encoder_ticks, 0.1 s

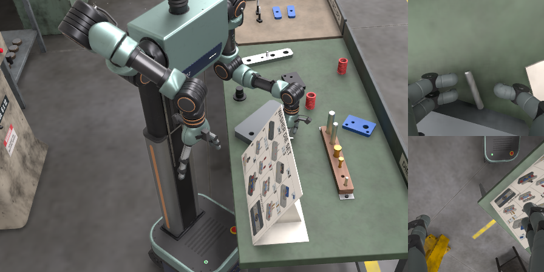R joints -7 147 123 -41 56 111, 397 -332 1360, 0 0 -100, 0 100 0, 126, tips 0 -75 146, 12 74 147, -12 74 147. L joints -13 5 109 5 -96 106, 348 259 940, 0 0 -100, 25 -97 0, 44, tips 0 31 129, 12 -30 131, -12 -30 130. Torso joints 940. Base. Camera 1060 -987 2358, -50 51 -70, 76 64 -7
1970,3715,3450,1582,2688,3313,126,0,-75,146,12,74,147,-12,74,147,1903,2106,3286,2105,957,3253,44,0,31,129,12,-30,131,-12,-30,130,940,0,0,2048

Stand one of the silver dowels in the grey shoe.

1969,3716,3450,1583,2687,3313,126,0,-75,146,12,74,147,-12,74,147,1904,2104,3264,2104,979,3250,44,0,31,129,12,-30,131,-12,-30,131,940,0,0,2048
